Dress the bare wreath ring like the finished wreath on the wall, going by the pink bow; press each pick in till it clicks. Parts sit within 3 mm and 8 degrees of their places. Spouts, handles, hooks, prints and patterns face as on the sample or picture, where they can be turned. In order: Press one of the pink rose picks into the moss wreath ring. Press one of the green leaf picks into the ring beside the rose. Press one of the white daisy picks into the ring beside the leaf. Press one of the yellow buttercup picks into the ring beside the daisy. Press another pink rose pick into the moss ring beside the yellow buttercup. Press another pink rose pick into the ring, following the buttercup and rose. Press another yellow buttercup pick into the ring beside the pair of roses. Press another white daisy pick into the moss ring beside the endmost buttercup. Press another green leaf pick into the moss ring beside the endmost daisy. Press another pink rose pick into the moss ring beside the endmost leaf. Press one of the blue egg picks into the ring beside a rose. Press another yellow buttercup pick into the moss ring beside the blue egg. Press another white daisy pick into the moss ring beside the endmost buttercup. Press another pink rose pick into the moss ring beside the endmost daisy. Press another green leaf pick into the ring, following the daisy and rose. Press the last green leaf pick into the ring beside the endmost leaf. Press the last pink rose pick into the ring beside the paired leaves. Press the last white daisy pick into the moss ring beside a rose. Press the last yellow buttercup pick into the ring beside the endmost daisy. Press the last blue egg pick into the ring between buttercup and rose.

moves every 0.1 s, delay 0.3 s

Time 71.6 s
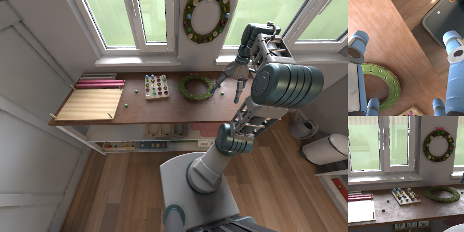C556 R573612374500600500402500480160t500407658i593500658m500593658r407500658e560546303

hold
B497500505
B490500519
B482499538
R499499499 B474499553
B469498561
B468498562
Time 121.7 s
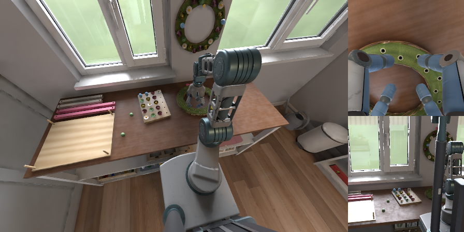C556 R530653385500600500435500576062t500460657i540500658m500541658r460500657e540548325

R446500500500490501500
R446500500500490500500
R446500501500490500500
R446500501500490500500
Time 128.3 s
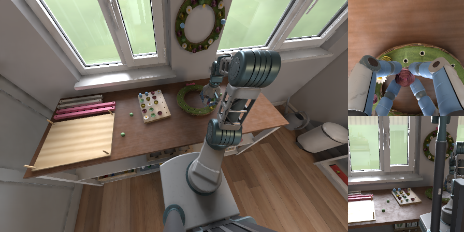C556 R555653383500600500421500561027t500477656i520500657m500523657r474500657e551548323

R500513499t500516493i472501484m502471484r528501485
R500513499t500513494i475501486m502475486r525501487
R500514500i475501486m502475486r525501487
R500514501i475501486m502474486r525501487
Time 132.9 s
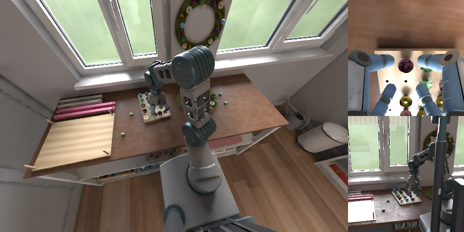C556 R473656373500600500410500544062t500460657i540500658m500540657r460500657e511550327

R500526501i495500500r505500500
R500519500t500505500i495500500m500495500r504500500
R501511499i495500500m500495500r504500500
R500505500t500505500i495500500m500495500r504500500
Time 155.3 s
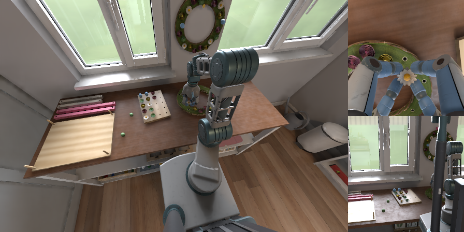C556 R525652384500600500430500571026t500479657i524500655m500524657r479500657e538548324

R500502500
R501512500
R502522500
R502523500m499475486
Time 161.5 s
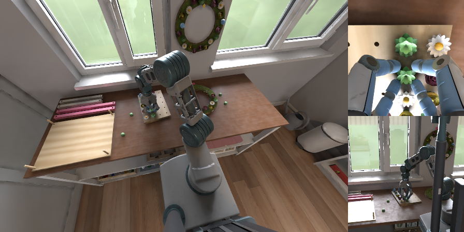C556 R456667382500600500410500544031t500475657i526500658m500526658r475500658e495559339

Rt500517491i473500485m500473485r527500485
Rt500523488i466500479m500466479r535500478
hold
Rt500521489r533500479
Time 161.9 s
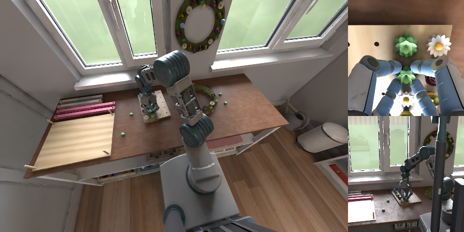C556 R457667382500600500410500544027t500477656i523500657m500523657r478500657e495559339

hold
R500498500
R500488500
R501477500
R507467501
R515463503499499500500
R530466506
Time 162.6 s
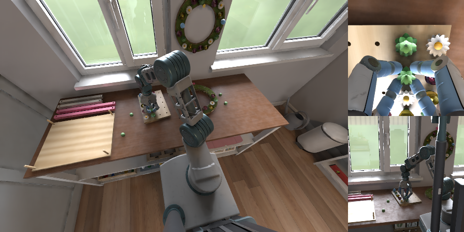C556 R457664382500600500410500544026t500478656i523500657m500523657r478500657e497557337

R542474509500498500500
R551486510500498500500
R554495510500498500500
R555499511499498500500
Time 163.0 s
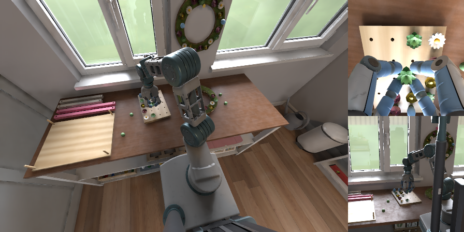C556 R466650384500600500410500543026t500478656i523500657m500523657r478500657e508552333

R554500511499498499500
R554500511500498499500
R554501511500498500500
R554504511500498500500
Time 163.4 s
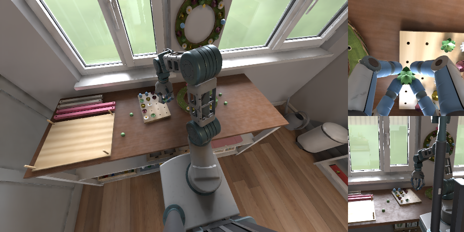C556 R489647388499600500408499540026t500478656i523500657m500523657r478500657e521550331

R551508510500498499500
R538511507
R523512505500499500500
R510508502
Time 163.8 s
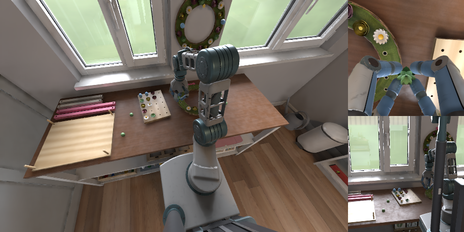C556 R511648392499600500407499537026t500478656i523500657m500523657r478500657e532550332

hold
hold
hold
R500512501
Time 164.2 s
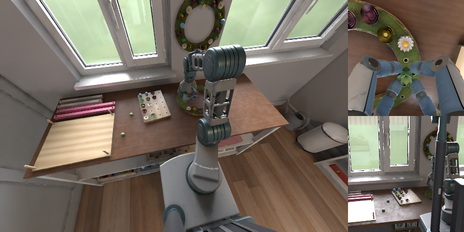C556 R520652394499600500407500536026t500478656i523500657m500523657r478500657e534550333

R499523501
R499524500
R500519500
R500515500
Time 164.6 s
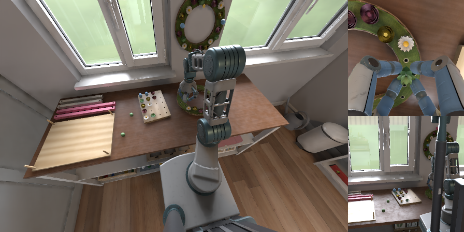C556 R520655394500600500407500536026t500478656i523500657m500523657r478500657e534552336

R500514500
R500514500
R500514500
R500513500
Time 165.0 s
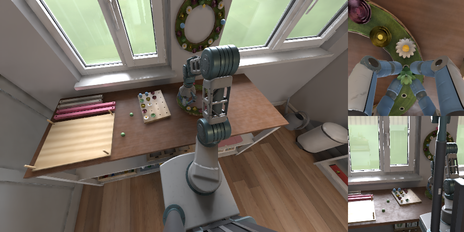C556 R520664394500600500407500536026t500478656i523500657m500523657r478500657e533553340

R500513500
R500513500
R500513500
hold
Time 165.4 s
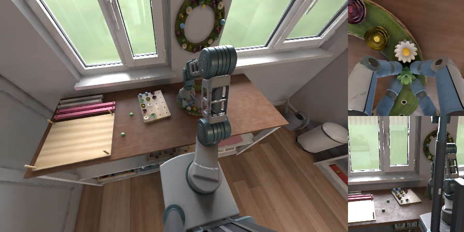C556 R520667395499600501407499536026t500478656i523500656m500523656r478500657e532554343

hold
R500504500e503502500
R500495500
R500494500
hold
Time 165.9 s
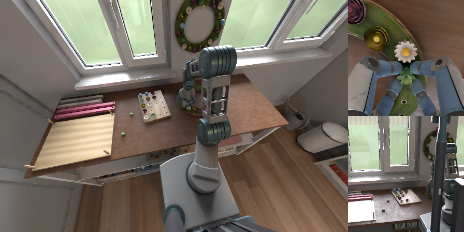C556 R520667395500600501407499536026t500478656i523500656m500523656r478500657e532554342

hold
hold
R500500500t500516492i474500486m500475486r526500486
R500501500t500506498i491500496m500491496r509500496
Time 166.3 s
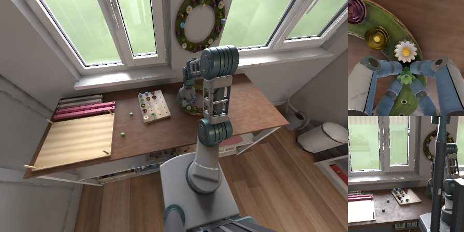C556 R520666394499600500407500536026t500478656i523500656m500523656r478500657e533554340

R500496500t500499500i501500500m500501500r499500500
R500486500t500497500i503500500m500503500r497500500
R496475501t500495500i505500500m500504500r495500500
R489469503500501500500t500484500i516500500m500515500r483500500
R473474507t500486500i514500500r485500500
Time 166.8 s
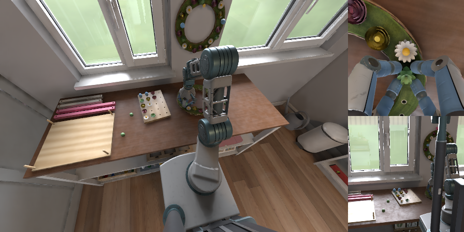C556 R520665394500600500407500536030t500476657i525500657m500525657r476500657e534553339

R459483511500502500500t500490500i510500500
R450492514
R448498515500502500500t500499501
R448501515500502500500
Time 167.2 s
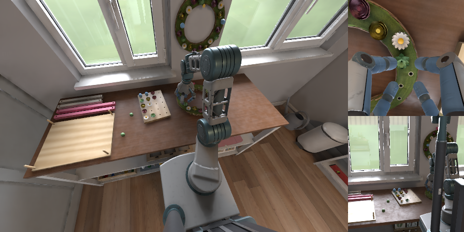C556 R512654397499600500407499537057t500461657i538500657m500538657r462500657e529552337

R448501515500502500500
R448500515500502500500
R448500515500502500500
R448502515501502500500
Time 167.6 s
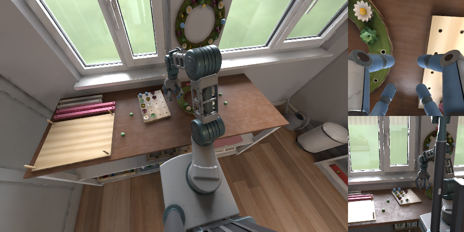C556 R490652403500600500408500540062t500460658i540500657m500540657r460500657e515557345

R450505514501502501500
R462508510
R477510506
R491506503
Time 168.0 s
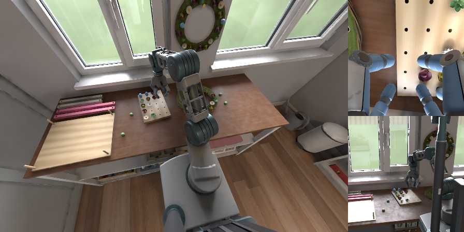C556 R468653409500600500410501543062t500460658i540500657m500540657r460500657e500565351

R498502501
hold
R500500500500500500500
hold
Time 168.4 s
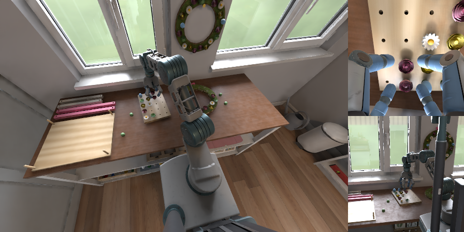C556 R460656412500600500410500544062t500460658i540500657m500541657r460500657e496569354

hold
R500512500t500505500i496500500m500496500r504500500
R500524500
R500527500t500506500i496500500m500496500r504500500
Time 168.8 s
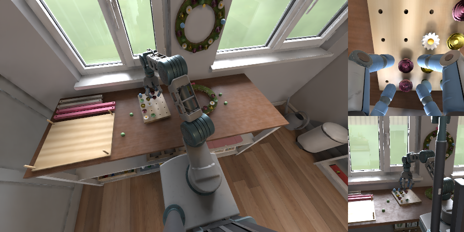C556 R459656412500600500410500544062t500460658i540500657m500541657r460500657e496569354

R500520500t500506500i496500500m500496500r504500500
R501512500t500505500i496500500m500496500r504500500
R500505500t500506499i496500500m500496500r504500500
R500501500t500506499i496500500m500496500r504500500
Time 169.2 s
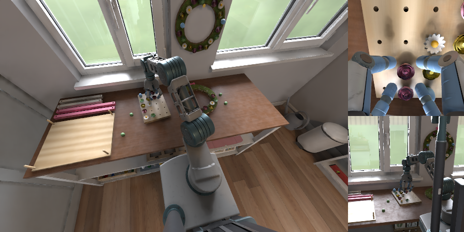C556 R459665412500600500410500544052t500466658i536500657m500537657r464500657e495572356

Rt500505500i496500500m500496500r504500500
Rt500504500i496500500m500496500r504500500
Rt500504500i496500500m500496500r504500500
Rt500504500i496500500m500496500r504500500
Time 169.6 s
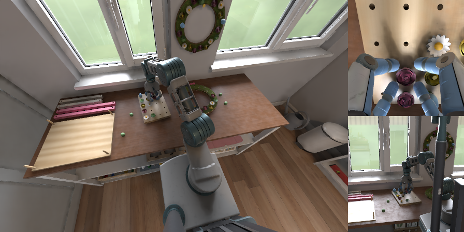C556 R459667412500600500410500544040t500473657i532500657m500532657r468500657e494573356

Rt500504500i496500500m500496500r504500500
Rt500499500i496500500m500496500r504500500
Ri496500500m500501500r504500500
Ri496500500r499500500
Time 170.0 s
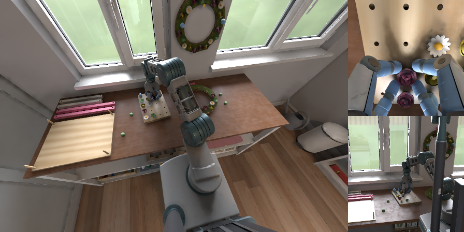C556 R459667412500600500410500544032t500477657i528500657m500528657r472500657e494573356

Rt500504499i495500498m500493498r506500498
Rt500513494i482500491m500479491r519500491
Rt500517492i476500487m500473487r526500487
hold
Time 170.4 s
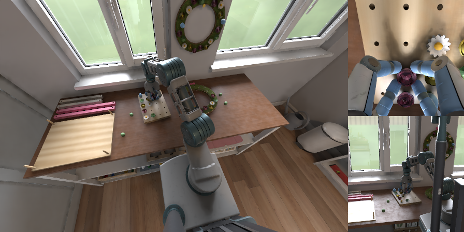C556 R459667412500600500410500544032t500477657i524500657m500527657r474500658e494573356

hold
R500489500
R501476500
R507466499500499500500
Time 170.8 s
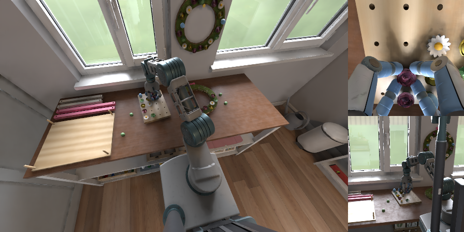C556 R459667412500600500410500544027t500479656i522500656m500525657r476500657e494573356

R515463497500496500500
R529467494500491500500
R542474491500487500500t500517492i475500486m500472485r527500485
R551485490500486500500t500519490i471500483m500469482r530500482
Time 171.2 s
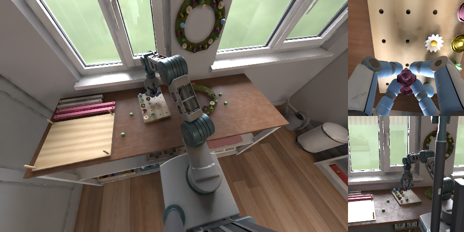C556 R461656412500600500409500542027t500479656i522500656m500525657r476500657e496569354

R554494490499485500500t500521488i469500480m500466479r533500479
R554499489499484499500
R554501489500483499500
R553504489500484500500
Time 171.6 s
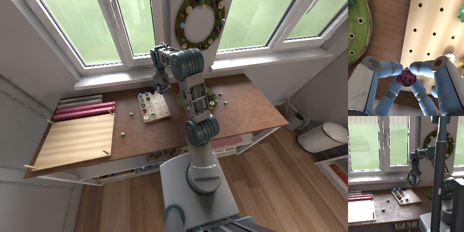C556 R479647408499600501403499525027t500479656i522500656m500525657r476500657e509560347

R551507490499485500500
R538511493499489499500
R522512495500493499500
R509508497
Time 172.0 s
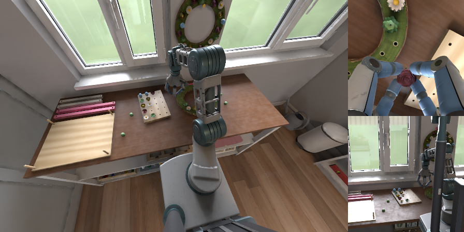C556 R502648403499600501400499501026t500479656i522500656m500525657r476500657e524554341

Rt500515493i476500487m500473486r526500486
R501500500t500514493i479500488m500476487r524500487
hold
R500502500
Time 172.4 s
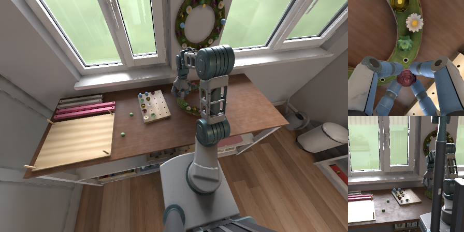C556 R511652401500600500400500492026t500479656i522500656m500525657r476500657e530553340

R501512500
R501522499
R501523500
R501518500
R500514500i478500489m501475487
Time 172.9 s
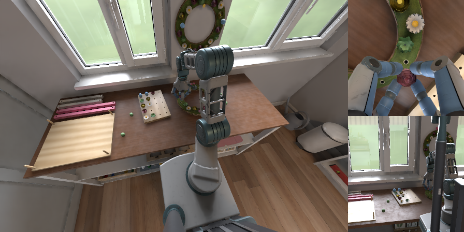C556 R511657401500600500400500492027t500479656i522500656m500525657r476500657e529555342

R500513500m501475487
R500514499m501475487
R500515500
R500513500
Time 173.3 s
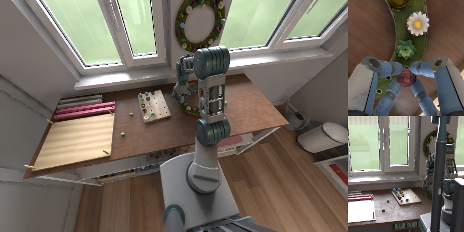C556 R511663401500600500400500492027t500479656i522500656m500525657r476500657e529556344

R500514500t500515493i477500488m501474486r525500487
R500514500t500518491i473500484m500471484r528500484
Rt500520490i470500482m500468482r531500482
Rt500521489i469500481m500467481r532500480
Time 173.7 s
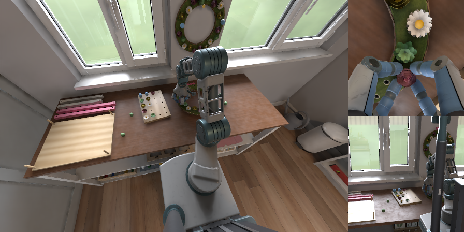C556 R511667402500600501400500492026t500479656i522500656m500524656r477500656e528558347

hold
R500512499
R500504500
R500496500
R500494500
hold
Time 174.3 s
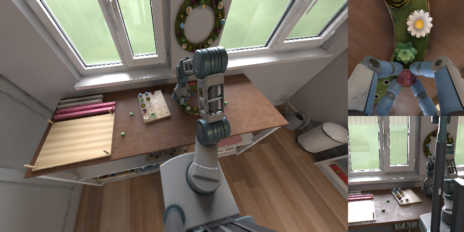C556 R511667402499600501400500492026t500479656i522500656m500524656r477500656e528557347

hold
R500498500
Rt500516491i476500486m500474486r525500486
R500500500t500506497i491500496m500491496r509500496
